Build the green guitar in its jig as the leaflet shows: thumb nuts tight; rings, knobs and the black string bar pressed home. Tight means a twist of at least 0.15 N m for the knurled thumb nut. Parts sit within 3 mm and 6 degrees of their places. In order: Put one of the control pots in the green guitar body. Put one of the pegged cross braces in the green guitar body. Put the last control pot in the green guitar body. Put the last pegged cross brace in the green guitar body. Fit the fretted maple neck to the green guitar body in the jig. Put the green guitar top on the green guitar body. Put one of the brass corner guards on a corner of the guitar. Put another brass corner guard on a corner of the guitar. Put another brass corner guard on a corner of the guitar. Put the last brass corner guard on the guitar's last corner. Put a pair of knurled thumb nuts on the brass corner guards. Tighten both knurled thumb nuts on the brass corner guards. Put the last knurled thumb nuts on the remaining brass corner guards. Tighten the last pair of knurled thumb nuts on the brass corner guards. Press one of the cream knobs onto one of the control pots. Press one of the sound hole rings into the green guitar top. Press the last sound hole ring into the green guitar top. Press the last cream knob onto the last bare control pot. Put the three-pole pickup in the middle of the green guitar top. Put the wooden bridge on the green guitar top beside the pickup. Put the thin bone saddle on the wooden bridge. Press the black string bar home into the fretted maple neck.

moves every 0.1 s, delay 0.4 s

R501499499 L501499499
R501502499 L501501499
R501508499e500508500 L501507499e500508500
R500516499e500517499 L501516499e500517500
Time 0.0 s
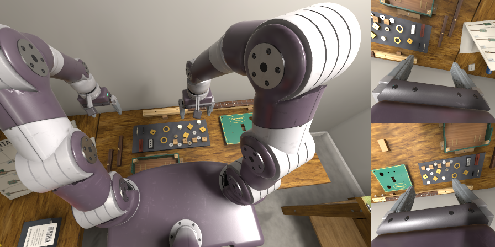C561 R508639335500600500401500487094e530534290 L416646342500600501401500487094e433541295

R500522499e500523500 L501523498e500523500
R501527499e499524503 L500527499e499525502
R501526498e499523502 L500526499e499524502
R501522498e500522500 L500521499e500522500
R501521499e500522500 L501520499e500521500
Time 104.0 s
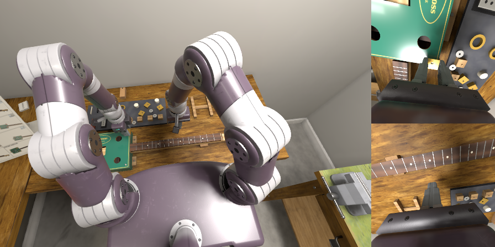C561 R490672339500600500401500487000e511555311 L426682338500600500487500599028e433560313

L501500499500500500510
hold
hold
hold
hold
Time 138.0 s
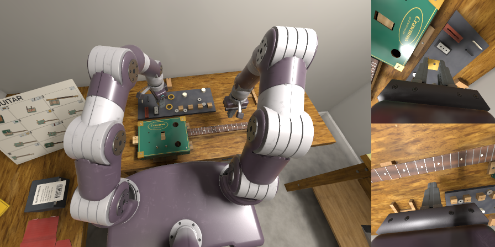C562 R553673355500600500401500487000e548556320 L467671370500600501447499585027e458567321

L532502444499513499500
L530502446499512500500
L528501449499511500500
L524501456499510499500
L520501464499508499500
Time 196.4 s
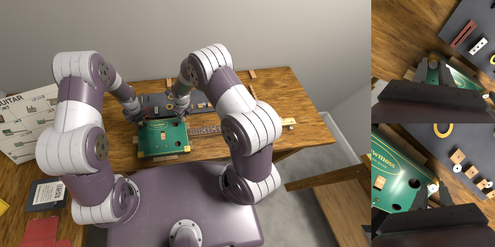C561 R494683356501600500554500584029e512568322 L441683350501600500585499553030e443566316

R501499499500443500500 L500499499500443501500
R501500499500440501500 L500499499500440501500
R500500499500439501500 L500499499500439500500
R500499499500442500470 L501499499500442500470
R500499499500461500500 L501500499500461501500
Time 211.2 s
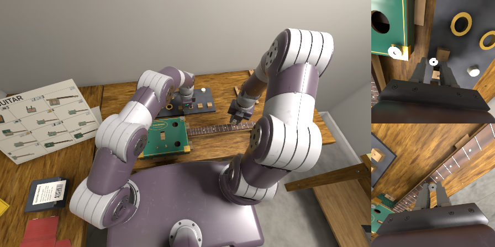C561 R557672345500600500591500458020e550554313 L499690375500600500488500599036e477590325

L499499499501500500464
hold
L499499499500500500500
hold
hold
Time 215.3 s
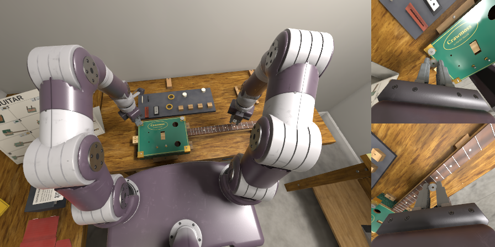C561 R557672345500600500591500458020e550554314 L438672345501600500578499438021e441557308

L492499495500484500500
L495499497500491500500
L497499498
hold
L500500499500500500500
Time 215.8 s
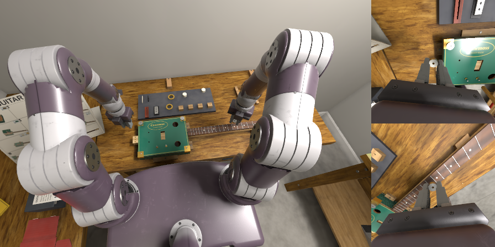C561 R557672345500600500591500458020e550554314 L429672341500600500600500493021e436555305

hold
L500499499
hold
hold
L501499499
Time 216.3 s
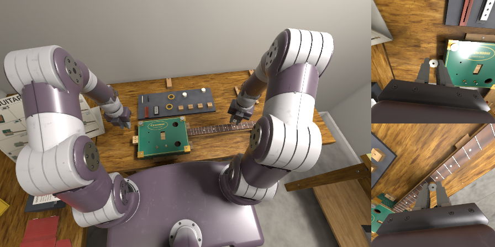C561 R557672345500600500591500458020e550554314 L427672340500600500600500501021e435555305

hold
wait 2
B496498500
B486492500
R501499497 B472485500
B460478500
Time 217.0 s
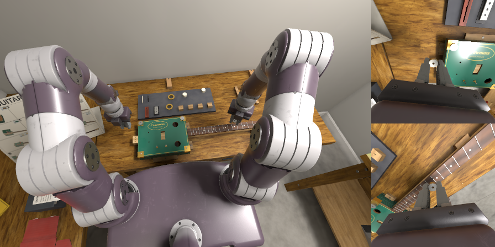C561 R557672345500600500591500458020e550554314 L428672340500600500600500501021e436555305

B453474500
B452474500
B457477500
B468483500
B483491500
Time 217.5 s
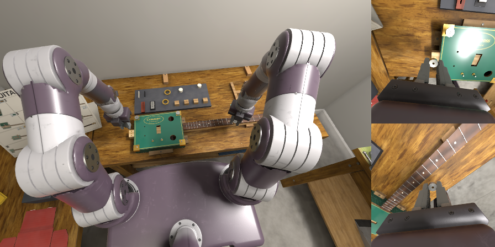C562 R557672344500600500591500458020e550553314 L428672339500600500600500501021e435555305

hold
hold
hold
hold
hold
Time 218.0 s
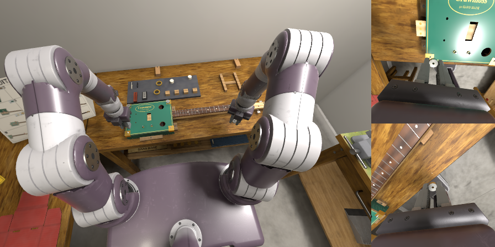C561 R556672346499600501591501458020e548554316 L427671341500600501600500501021e434556307

hold
hold
hold
hold
R500499499
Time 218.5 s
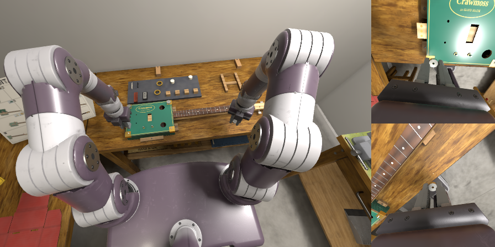C561 R557672345500600500591500458020e550554314 L427672340500600500600500501021e435555305

hold
R500498498 L500498498
R499497499 L500498499
R498498499500499500500 L500498499
R493498499500497500500 L499498497
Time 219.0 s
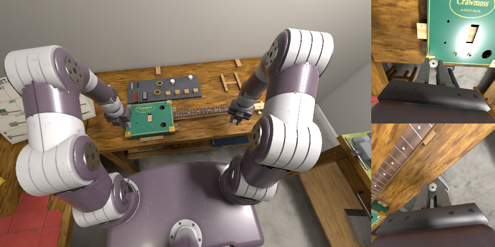C561 R557672345500600500591500458020e550554313 L428672340500600500600500501021e436555305

R481499498500494500500 L498499491500498500500
R467499498500489500500 L496499486500497500500
R451499497500484500500 L496500487
R439499497500480501500 L497501492500499500500
R433499497500478501500 L499504496
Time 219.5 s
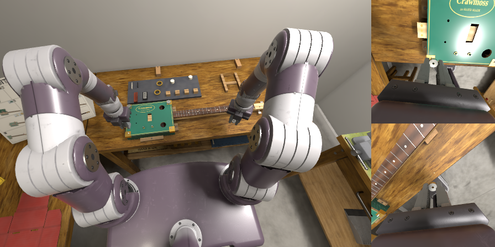C561 R555672345500600500592500461020e549553313 L427671339500600500600500501021e435555304

R432499497500477502500 L500504499
R432499497500477502500 L501503499
R432499497500476502500 L501501499
R433499497500477502500
R437500497500479502500
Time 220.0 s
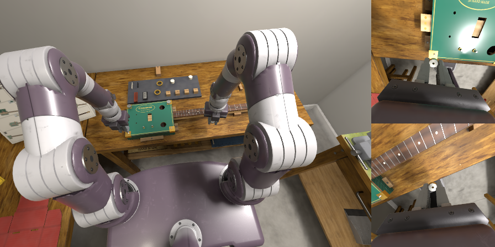C561 R527672345502600500600498492020e534553313 L426673335500600500600500504021e435554303

R445500497500482501500
R455499497500485501500
R467499498500489502500
R478501499500492502500
R489503499500495501500 L501499499
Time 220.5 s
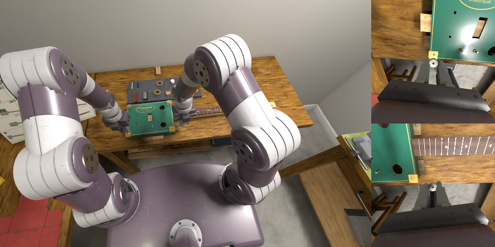C561 R493672343501600500595499531020e515556312 L426673335500600500600500504021e435555303

R495504499
R499503500
R500502499
hold
hold
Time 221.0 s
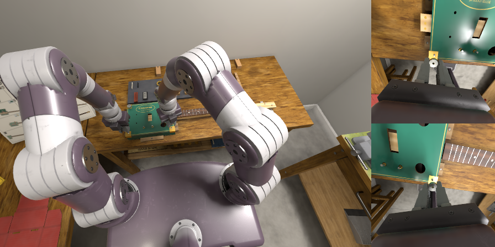C561 R480673343500600500589500546020e507559311 L426673335500600500600500504021e435555303

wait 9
R503500500
L502499499
R502499499
hold
hold
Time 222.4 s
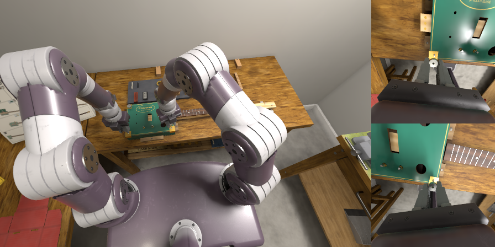C561 R480673343500600500589500546020e506560311 L426673335500600500600500504021e435555303

hold
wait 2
R501501499 L501501500
R501503498 L501503500
R501504498 L501504500
R500504498 L502505500
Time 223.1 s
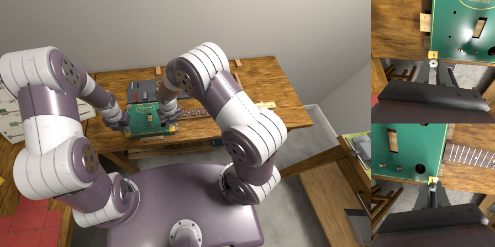C561 R480674343500600500589500546020e506560311 L427673335500600500600500504021e435555303

R500504498 L502505499
R501504498 L501505499
R501505499 L501505499
R501505499 L501505499
R501505499 L501504500
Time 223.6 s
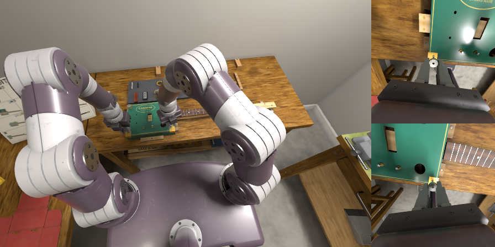C561 R480676342500600500589500546020e506561312 L427676336500600500600500504021e435556305

R501505499 L501504500
R501505499 L501505499
R501505499 L501505499
R500505499 L501505499
R500505499 L501505499
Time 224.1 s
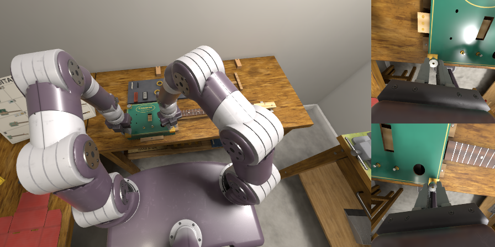C561 R480679342500600500589500546020e505563313 L427679336500600500600500504021e435559307

R501505499 L500505499
R501505499 L500504499
L501502499
R501498499 L501499499
hold
